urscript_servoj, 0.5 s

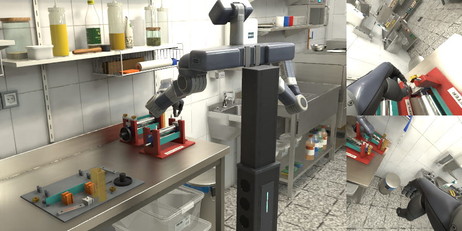R joints 100 53 -33 116 74 -115 -13, 282 -462 360, 0 0 -100, 100 0 0, 39, tips 15 20 125, 21 74 125, 4 75 126, -12 74 122, -28 76 109. L joints 1 62 -56 54 58 -61 -37, 617 -74 194, 19 7 -98, -31 95 1, 4, tips 15 -34 124, 15 -61 126, 7 -45 63, -10 -43 56, -22 -42 51. Torso joints 784. Base. Camera -1162 1144 768, 80 -54 -26, -56 -83 -3
servoj([1.7495, 0.9182, -0.5711, 2.0184, 1.2984, -1.9989, -0.2233]) # right
rq_move(150) # right
set_thumb([0.015, 0.020, 0.125]) # right
set_index([0.021, 0.074, 0.125]) # right
set_middle([0.004, 0.075, 0.126]) # right
set_ring([-0.012, 0.074, 0.122]) # right
set_little([-0.028, 0.076, 0.109]) # right
servoj([0.0217, 1.0845, -0.9692, 0.9429, 1.0198, -1.0572, -0.6541]) # left
rq_move(245) # left
set_thumb([0.015, -0.034, 0.124]) # left
set_index([0.015, -0.061, 0.126]) # left
set_middle([0.007, -0.045, 0.063]) # left
set_ring([-0.010, -0.043, 0.056]) # left
set_little([-0.022, -0.042, 0.051]) # left
set_torso([0.784])
set_base([0.000, 0.000, 0.0000])

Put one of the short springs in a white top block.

servoj([1.7493, 0.9183, -0.5715, 2.0169, 1.2978, -1.9986, -0.2248]) # right
set_middle([0.004, 0.074, 0.126]) # right
servoj([0.0188, 1.0536, -0.9712, 0.9254, 1.0091, -1.0185, -0.6756]) # left
rq_move(255) # left
set_thumb([0.017, -0.047, 0.119]) # left
set_index([0.018, -0.046, 0.121]) # left
set_ring([-0.010, -0.044, 0.055]) # left
set_little([-0.021, -0.041, 0.051]) # left
set_base([0.000, 0.000, -0.0003])
